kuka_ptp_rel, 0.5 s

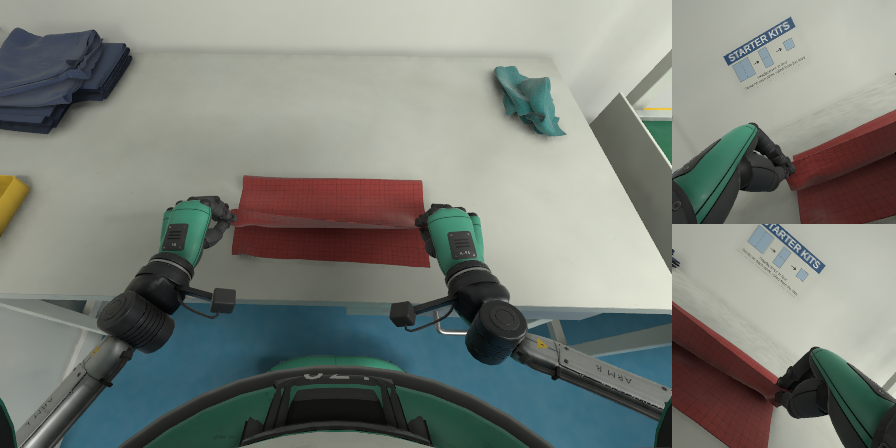R joints -8 59 -45 135 -52 -57 91, 377 -155 836, 59 4 -81, 81 5 59, 0, tips 15 43 124, 22 52 126, 3 49 126, -13 47 122, -27 48 109. L joints -35 34 -8 133 -43 -22 78, 392 189 842, 60 -21 -77, -79 -6 -60, 0, tips 12 -47 123, 21 -44 123, 6 -52 128, -13 -47 121, -28 -49 110. Torso joints 265. Base. Head 0 54. Camera 115 0 1302, 50 0 -87, 0 -100 0

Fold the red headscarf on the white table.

R: PTP_REL {A1 -3.63, A2 -0.43, A3 -3.92, A4 -3.31, A5 -13.01, A6 -1.57, A7 8.35}
L: PTP_REL {A1 -7.93, A2 -19.35, A3 4.94, A4 -2.28, A5 -18.08, A6 15.71, A7 2.18}
